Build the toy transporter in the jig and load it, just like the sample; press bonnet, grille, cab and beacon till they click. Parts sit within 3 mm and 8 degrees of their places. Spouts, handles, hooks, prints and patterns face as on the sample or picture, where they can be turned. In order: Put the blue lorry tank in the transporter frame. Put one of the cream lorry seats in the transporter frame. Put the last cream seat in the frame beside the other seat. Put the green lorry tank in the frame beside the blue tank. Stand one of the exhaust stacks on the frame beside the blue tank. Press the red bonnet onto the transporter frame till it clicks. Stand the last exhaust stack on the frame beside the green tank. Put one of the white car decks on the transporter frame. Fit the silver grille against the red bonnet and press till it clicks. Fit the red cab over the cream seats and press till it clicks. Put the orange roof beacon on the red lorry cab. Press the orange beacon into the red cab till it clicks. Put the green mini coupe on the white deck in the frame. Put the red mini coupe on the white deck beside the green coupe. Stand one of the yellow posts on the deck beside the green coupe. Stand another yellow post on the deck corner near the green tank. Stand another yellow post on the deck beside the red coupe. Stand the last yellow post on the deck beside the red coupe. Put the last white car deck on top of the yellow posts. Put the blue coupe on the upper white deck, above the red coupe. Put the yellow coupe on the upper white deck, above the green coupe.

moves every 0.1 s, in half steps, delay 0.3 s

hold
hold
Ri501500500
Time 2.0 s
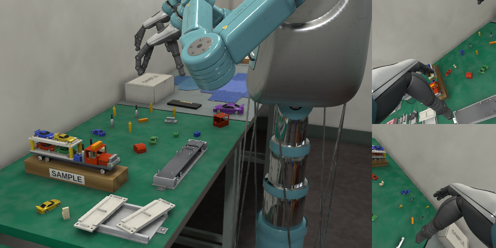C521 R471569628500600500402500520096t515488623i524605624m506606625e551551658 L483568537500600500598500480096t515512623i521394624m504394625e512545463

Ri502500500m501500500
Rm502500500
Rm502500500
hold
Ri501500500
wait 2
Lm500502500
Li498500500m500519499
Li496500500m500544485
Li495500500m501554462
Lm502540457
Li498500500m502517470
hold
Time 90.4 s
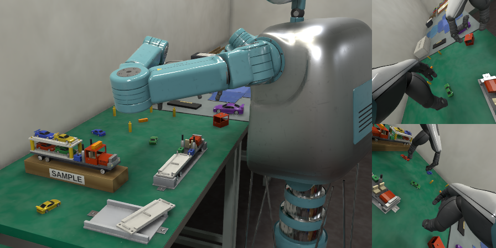C521 R522605603499600500405499530031t515515624i515579625m506544574e582572658 L481605580500600499507500400062t515492625i524414625m506414625e469566486

R554502627500494500500 L592538590500542500500
R553500626500494500500 L591538593500540500500
R549500616500494500500 L591538593502540499500
R541500600502494499500 L592538590502540499500e549516612
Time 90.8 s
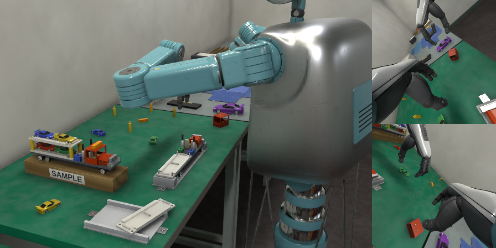C521 R535604633500600500403500523031t515515624i515579625m506544574e622569669 L503612602500600499473499404062t515492625i524414625m506414625e469574516

R528500570502494499500 L587538586502540499500
R517500544 L578536580501538502500
R509502520 L562534564503532501500
L546530546502524499500
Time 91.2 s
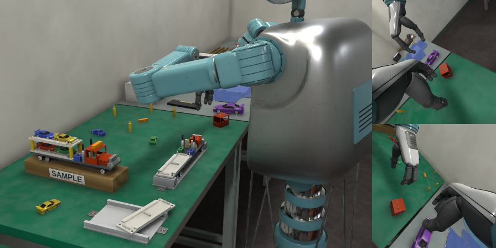C521 R544604653500600500402500520031t515515624i515579625m506544574e638565667 L520619619500600499450499414062t515492625i524414625m506414625e476577534

L525522527502514499500
L511514509
hold
L500502500
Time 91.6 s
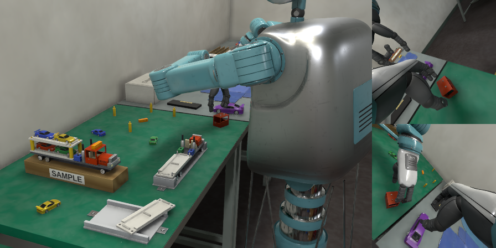C521 R546604659500600500402500518031t515515624i515579625m506544574e641564666 L533626632500600500431500428062t515492625i524414625m506414625e488580551

hold
R500500500
hold
L502510496
L507526493
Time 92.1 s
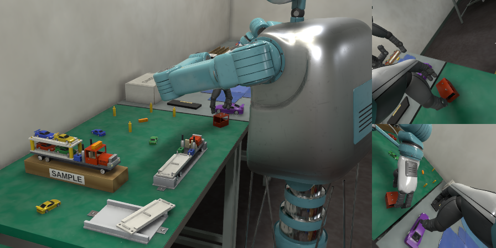C521 R546604659500600500402500518031t515515624i515579625m506544574e641564666 L535628634500600500429500430062t515492625i524414625m506414625e490581552

L507542493
L505550497
L502546499
L502532499
L500518500t500495500i500505500m500505500
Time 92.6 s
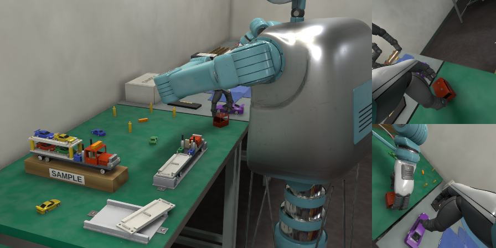C521 R546604659500600500402500518031t515515624i515579625m506544574e641564666 L536634633500600500429500429062t515492625i524414625m506414625e491585551

L500510500
Li500505500m500505500
Lt500496500i500505500m500505500
Lt500496500i500505500m500505500
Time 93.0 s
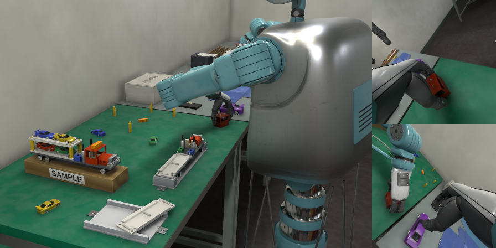C521 R546604659500600500402500518031t515515624i515579625m506544574e641564666 L536641633500600500429500429058t515490625i524417625m506417625e492588551

Lt500496500i500505500m500505500
Lt500501500i500501500m501500500
Lt500488498i499505499m500505498
Lt501475495i499511498m500510497
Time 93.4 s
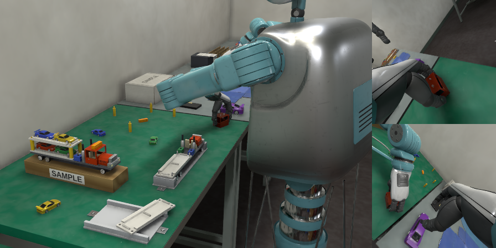C521 R546604659500600500402500518031t515515624i515579625m506544574e641564666 L536641633500600500429500429049t515486625i524422625m506422625e492588551

Lt503466492i498516497m499515496 B500500501
Lt503468492 B500498506
Lt503467491i498518496m499517495 B500495517
B500492530
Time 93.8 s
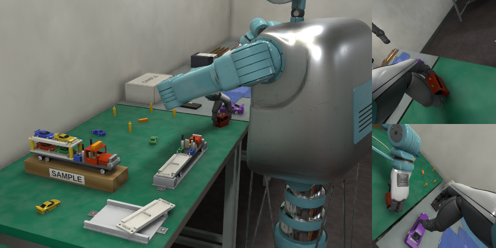C521 R546604659500600500402500518031t515515624i515579625m506544574e641564666 L536641633500600500429500429045t515484624i524424625m507423625e492588551

B501488542
B501485552
B501483560
B501481567
